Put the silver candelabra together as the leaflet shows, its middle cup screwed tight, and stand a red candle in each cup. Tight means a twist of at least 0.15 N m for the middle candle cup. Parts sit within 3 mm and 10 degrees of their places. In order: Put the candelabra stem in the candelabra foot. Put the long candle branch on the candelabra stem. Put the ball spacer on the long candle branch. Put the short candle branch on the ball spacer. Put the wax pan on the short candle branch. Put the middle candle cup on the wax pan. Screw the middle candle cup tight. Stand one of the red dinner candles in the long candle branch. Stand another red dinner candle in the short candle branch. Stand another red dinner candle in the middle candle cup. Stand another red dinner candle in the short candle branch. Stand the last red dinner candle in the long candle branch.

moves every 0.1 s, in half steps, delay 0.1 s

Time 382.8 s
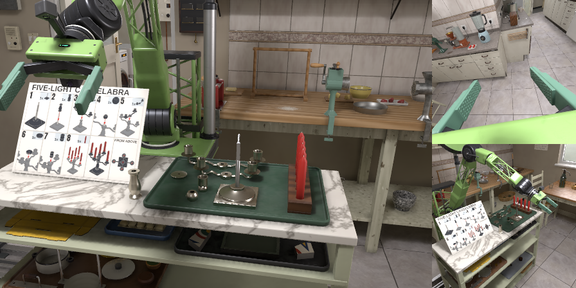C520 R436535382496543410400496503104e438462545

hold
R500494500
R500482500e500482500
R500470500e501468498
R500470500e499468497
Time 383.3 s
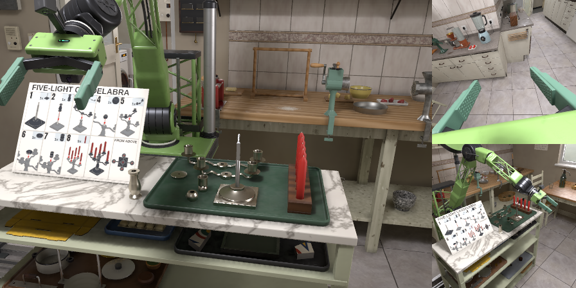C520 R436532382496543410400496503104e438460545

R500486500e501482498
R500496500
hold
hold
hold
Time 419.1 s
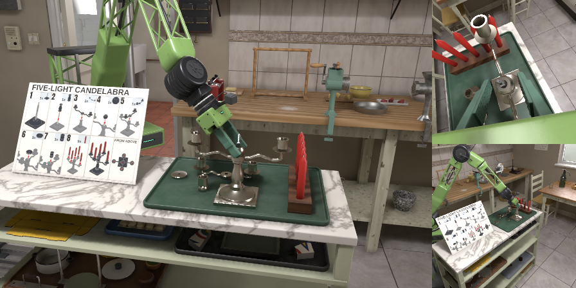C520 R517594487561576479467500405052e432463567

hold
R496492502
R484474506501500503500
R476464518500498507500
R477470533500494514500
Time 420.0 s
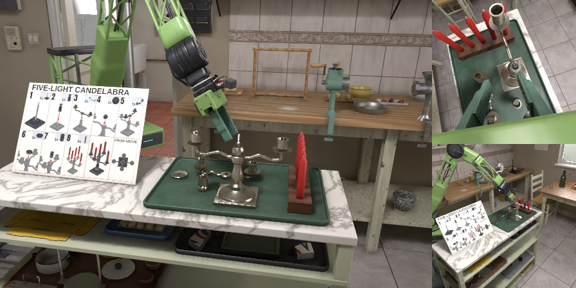C520 R510587498548586484473497404052e428456577

R495520549505490529500
R495522549507490530500
R494522551507488530500
R492524550507488530500
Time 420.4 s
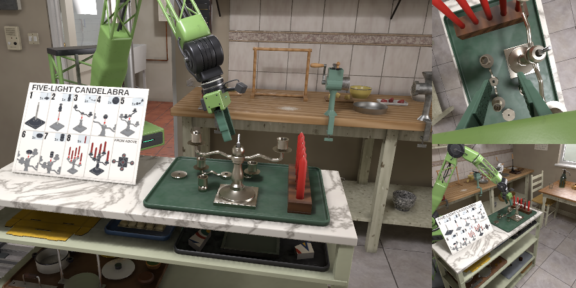C520 R509592509529595490482495402052e433456581

R493530548507488530500
R494544543508488529500
R493560533509488527500
R493566522508490524500
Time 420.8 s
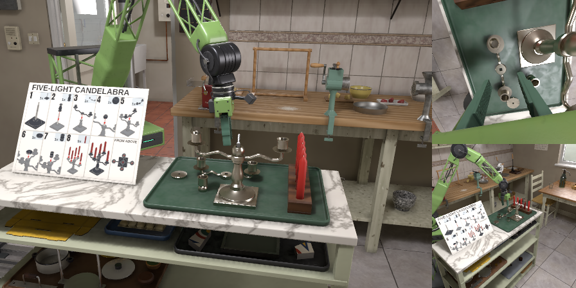C520 R507600519508600497492498400052e440458583

R498558511
R498540503
R500522500
hold
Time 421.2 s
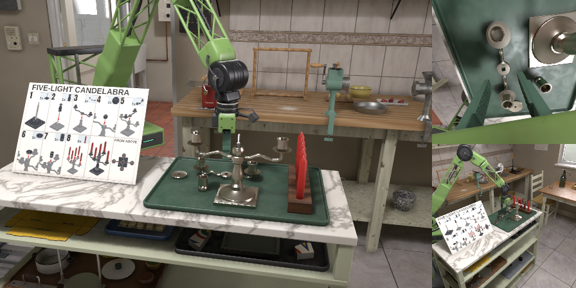C520 R506611521500600500495500400052e449465578

R500502500
hold
hold
hold
R500520500
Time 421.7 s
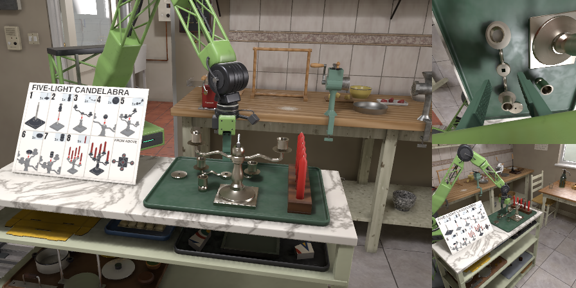C520 R506612521500600500495500400052e449465577

R500544500
R500562500502498501500
R497564501
R498552499
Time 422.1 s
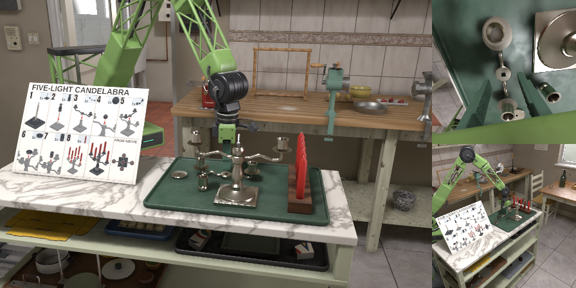C520 R506620521500600500496500400052e453469574

R500534500
R500516500
hold
hold
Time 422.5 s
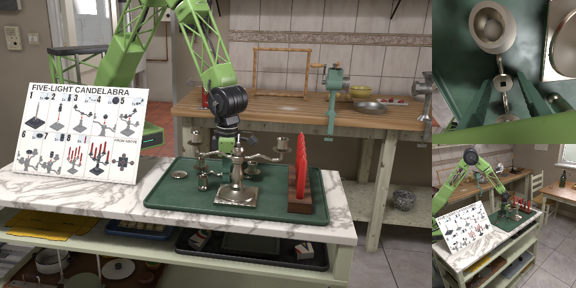C520 R506629521500600500496500400052e456473570

hold
R500500500500500500477
hold
hold
